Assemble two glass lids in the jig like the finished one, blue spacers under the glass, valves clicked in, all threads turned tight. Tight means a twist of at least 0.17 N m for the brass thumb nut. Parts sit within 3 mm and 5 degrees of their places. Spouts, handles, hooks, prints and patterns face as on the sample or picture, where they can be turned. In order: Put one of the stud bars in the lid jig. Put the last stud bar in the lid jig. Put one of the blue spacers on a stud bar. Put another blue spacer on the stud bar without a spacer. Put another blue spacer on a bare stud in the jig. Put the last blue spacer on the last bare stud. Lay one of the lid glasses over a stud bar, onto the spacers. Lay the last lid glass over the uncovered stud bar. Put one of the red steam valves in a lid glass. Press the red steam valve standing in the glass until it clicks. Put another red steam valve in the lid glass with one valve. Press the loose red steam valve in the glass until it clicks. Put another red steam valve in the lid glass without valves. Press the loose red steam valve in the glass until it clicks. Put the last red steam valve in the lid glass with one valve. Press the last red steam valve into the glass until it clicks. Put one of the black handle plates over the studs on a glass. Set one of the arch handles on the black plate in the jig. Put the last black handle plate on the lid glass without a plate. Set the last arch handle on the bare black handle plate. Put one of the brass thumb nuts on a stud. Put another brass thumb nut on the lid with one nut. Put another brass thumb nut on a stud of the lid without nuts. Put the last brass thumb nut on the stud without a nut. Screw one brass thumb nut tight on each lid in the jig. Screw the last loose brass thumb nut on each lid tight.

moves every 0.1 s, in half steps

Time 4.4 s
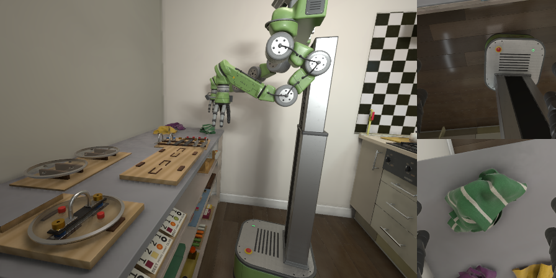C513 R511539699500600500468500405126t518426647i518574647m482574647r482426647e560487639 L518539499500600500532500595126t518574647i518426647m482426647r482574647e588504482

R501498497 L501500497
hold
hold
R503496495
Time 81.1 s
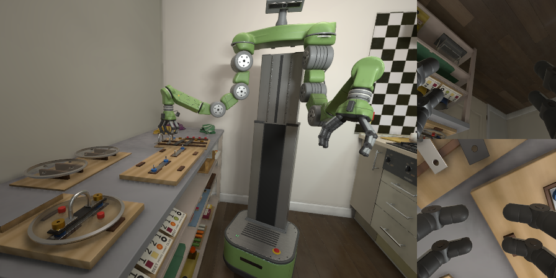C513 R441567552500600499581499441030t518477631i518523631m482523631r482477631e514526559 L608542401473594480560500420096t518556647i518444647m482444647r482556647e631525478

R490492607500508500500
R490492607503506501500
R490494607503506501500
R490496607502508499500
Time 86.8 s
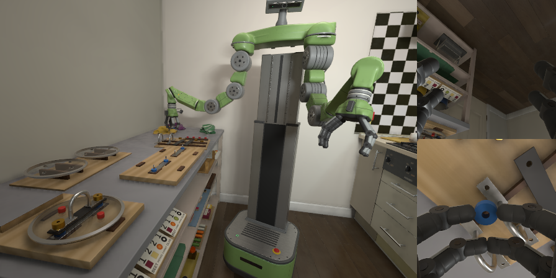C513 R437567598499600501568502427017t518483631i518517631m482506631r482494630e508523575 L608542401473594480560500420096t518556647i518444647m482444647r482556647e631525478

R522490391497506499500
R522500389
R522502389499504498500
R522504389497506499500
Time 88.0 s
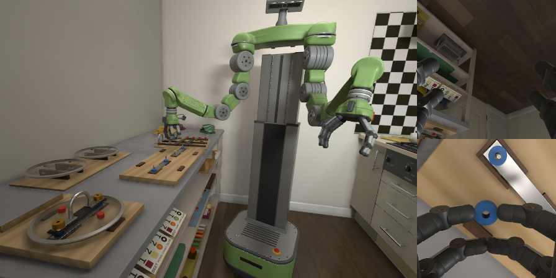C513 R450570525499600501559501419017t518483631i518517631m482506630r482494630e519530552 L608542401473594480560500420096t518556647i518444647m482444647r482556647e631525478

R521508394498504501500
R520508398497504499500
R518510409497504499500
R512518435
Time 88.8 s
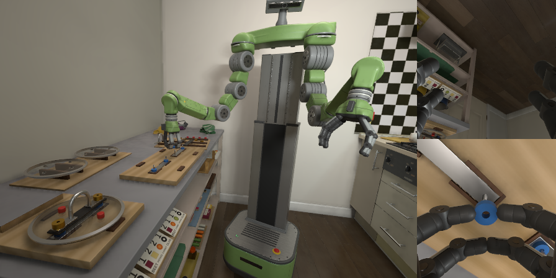C513 R455575501500600500556500417017t518483631i518517631m482506630r482494630e517530542 L608542401473594480560500420096t518556647i518444647m482444647r482556647e631525478

hold
R501506504499500503500
R499512504
R501514504
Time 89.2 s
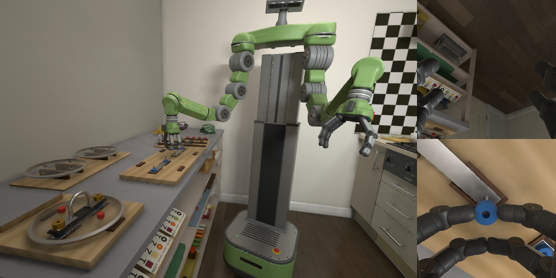C513 R455577501499600500556501417017t518483631i518517631m482506630r482494630e518531543 L608542401473594480560500420096t518556647i518444647m482444647r482556647e631525478

R501510502498500501500
R501508502
R501506502
R501504502
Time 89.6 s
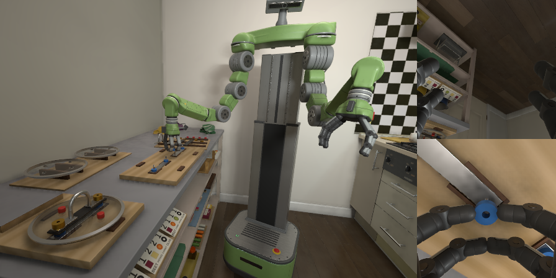C513 R455579501499600499556500417017t518483631i518517631m482506630r482494630e519531543 L608542401473594480560500420096t518556647i518444647m482444647r482556647e631525478

R501504502
hold
hold
hold
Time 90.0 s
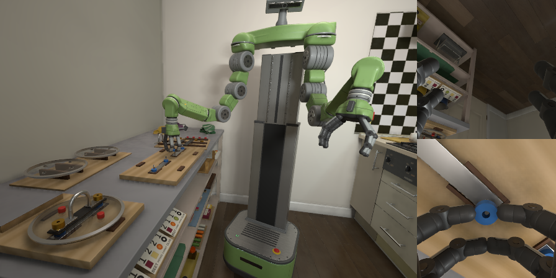C513 R454580501499600499556500417017t518483631i518517631m482506630r482494630e519532543 L608542401473594480560500420096t518556647i518444647m482444647r482556647e631525478

R503506501
R503512501
R501514502
R501514502
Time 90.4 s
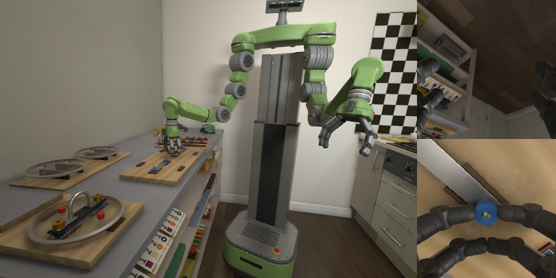C513 R455582501499600499556500417017t518483631i518517631m482506630r482494630e519532543 L608542401473594480560500420096t518556647i518444647m482444647r482556647e631525478

R501516502
R503514501t500502499i500497499m500498499r500502499
R503508501t500501500i500499500m500499500r500501500
Rt500499500i500501500m500501500r500499500
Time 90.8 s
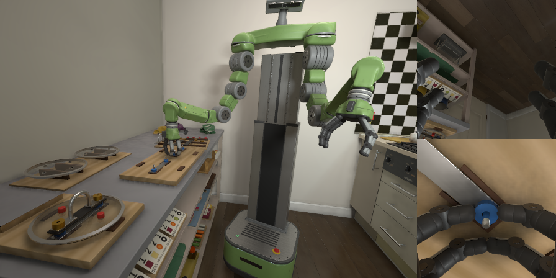C513 R455585501499600499556500417018t518483631i518518631m482507631r482493631e519532544 L608542401473594480560500420096t518556647i518444647m482444647r482556647e631525478

Rt500498500i500501500m500501500r500499500
Rt500498500i500502500m500502500r500498500
Rt500497500i500502500m500503500r500497500
Rt500494500i500505500m500507500r500493500
Rt500493500i500508500m500514500r500486500
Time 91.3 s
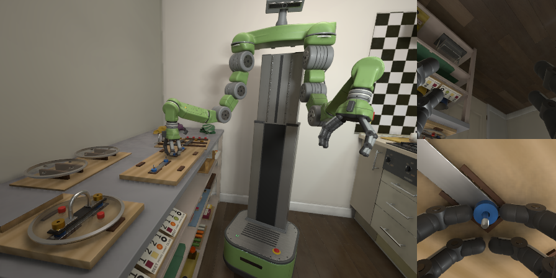C513 R455585501499600499556500417025t518479631i518520631m482510631r482490631e519532544 L608542401473594480560500420096t518556647i518444647m482444647r482556647e631525478

Rt500494501
Rt500497500r500491500
Rt500499500i500500499
Ri500498500
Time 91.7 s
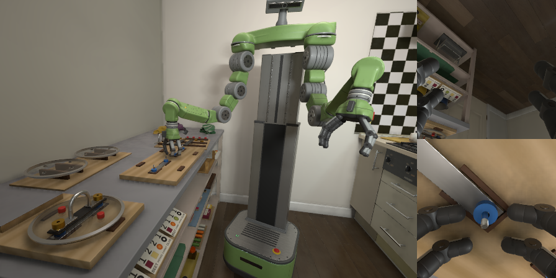C513 R455585501499600499556500417036t518474631i518526631m482522631r482477631e519532544 L608542401473594480560500420096t518556647i518444647m482444647r482556647e631525478

Rt500501500i500496500
Ri500497500
Rt500503500
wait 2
R501478502
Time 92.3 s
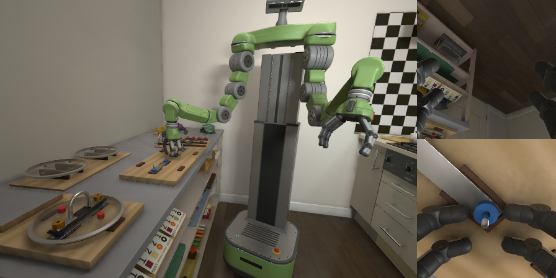C513 R455585501499600499556500417030t518477631i518523631m482522631r482477631e519532544 L608542401473594480560500420096t518556647i518444647m482444647r482556647e631525478

R501458502
R501450502
R503454501
R500470500
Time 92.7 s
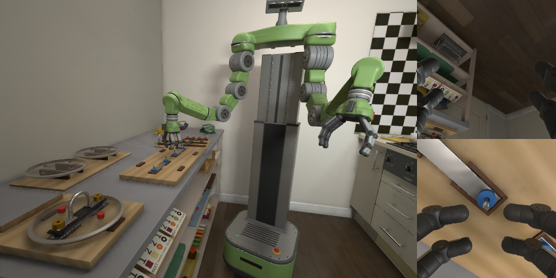C513 R455575501498600499556500417030t518477631i518523631m482522631r482477631e518531543 L608542401473594480560500420096t518556647i518444647m482444647r482556647e631525478

hold
hold
hold
B502502496
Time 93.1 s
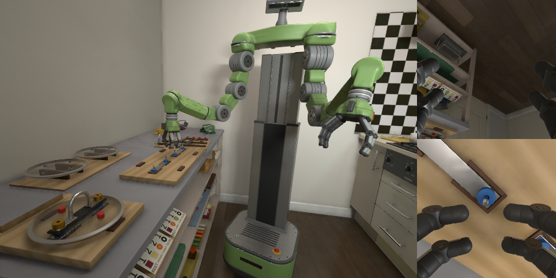C513 R454575501499600499556500417030t518477631i518523631m482522631r482477631e518530543 L608542401473594480560500420096t518556647i518444647m482444647r482556647e631525478

B505505489
R503498501 B509509480
B514512471
B518516463
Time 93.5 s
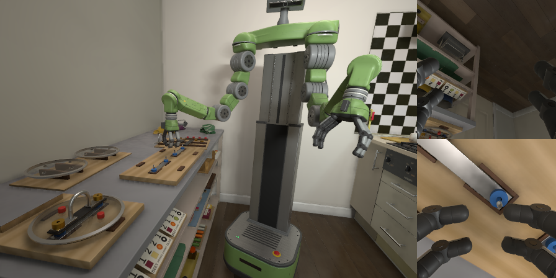C513 R453575506499600499550500414030t518477631i518523631m482522631r482477631e518530542 L599541396471594481555500416096t518556647i518444647m482444647r482556647e628525472

B521519456
B524522449
B528524443
B531526436
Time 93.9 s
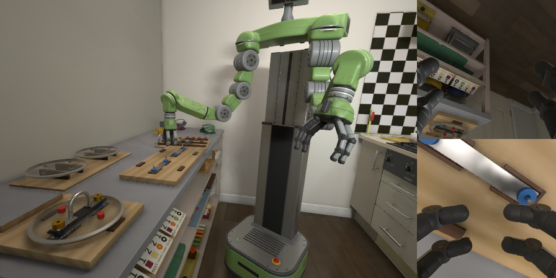C513 R449575515499600500536500407030t518477631i518523631m482522631r482477631e520530541 L577542383469594486541500409096t518556647i518444647m482444647r482556647e618525456

B534528431
B536530426
B538532423
B539533419
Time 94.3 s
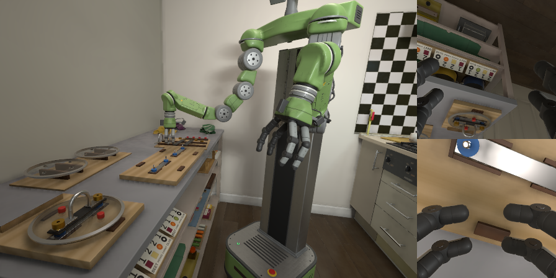C513 R447575529499600500515500401030t518477631i518523631m482522631r482477631e521530539 L542542372467594493520500402096t518556647i518444647m482444647r482556647e598525435

B540534417
B541534416
B542534416
B542534416
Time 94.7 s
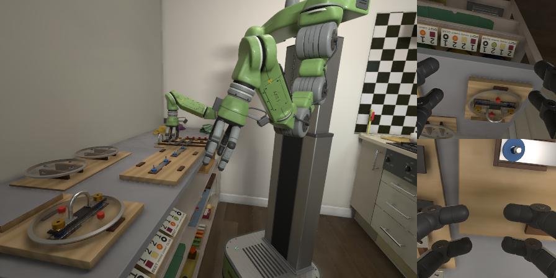C513 R448574545499600500490500401030t518477631i518523631m482522631r482477631e523530537 L502542370466594502495500400096t518556647i518444647m482444647r482556647e572525417

B541533417
B540533418
B538532421
B536530426
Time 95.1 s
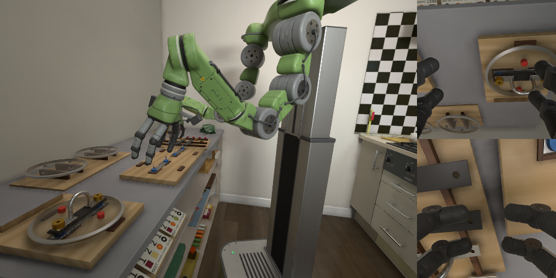C513 R453575560499600501466500406030t518477631i518523631m482522631r482477631e524530534 L463542377468594510472500404096t518556647i518444647m482444647r482556647e542525406

B534528431
B531527436
B528525441
B525522448
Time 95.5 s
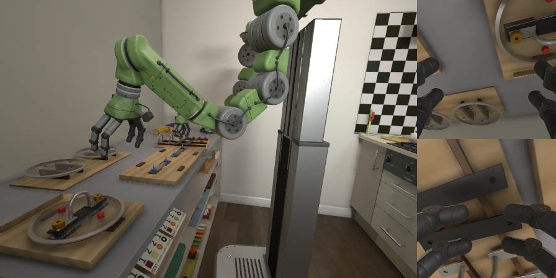C513 R459575570499600501450500414030t518477631i518523631m482522631r482477631e524530532 L435542389470594516454500411096t518556647i518444647m482444647r482556647e517525402

B521518455
B517516462
B514513470
B510509478
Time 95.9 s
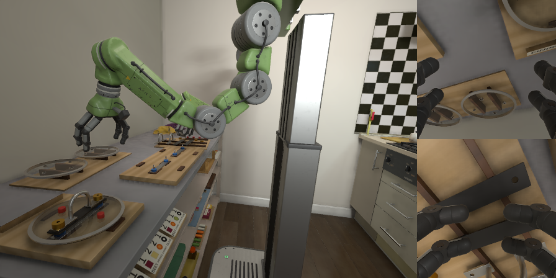C513 R463575576499600501441500419030t518477631i518523631m482522631r482477631e524530530 L421542398472594519445500416096t518556647i518444647m482444647r482556647e502525403

B506505487
hold
hold
R505498503t500499500m500501500r500499500 L506496498t500498500i500499499m500499499r500501499
